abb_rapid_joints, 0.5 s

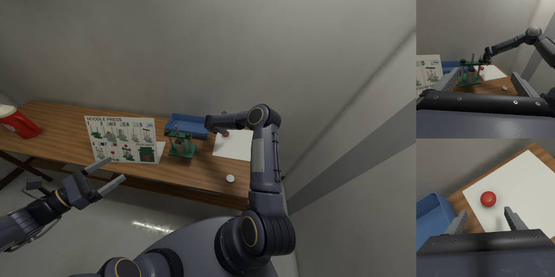R joints 13 58 19 75 87 -56 112, 666 -325 122, 40 -49 -77, -84 -54 -9, 78. L joints 31 5 -9 128 71 81 43, 374 205 371, 51 -86 -7, -85 -51 12, 110. Torso joints 536. Base. Camera 48 -25 788, 64 -21 -74, -31 -95 0
T_ROB_R: MoveAbsJ [13.5,58.5,18.6,75.1,86.9,-55.7,112.3], vmax, fine, tool0;
T_ROB_R: g_MoveTo 78.5;
T_ROB_L: MoveAbsJ [30.7,4.7,-9.0,128.4,70.6,80.8,43.1], vmax, fine, tool0;
T_ROB_L: g_MoveTo 110.0;
Set_torso [536.2];
Set_base [0.0,0.0,0.0];

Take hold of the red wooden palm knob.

T_ROB_R: MoveAbsJ [13.9,65.3,12.2,71.7,75.1,-51.4,114.0], vmax, fine, tool0;
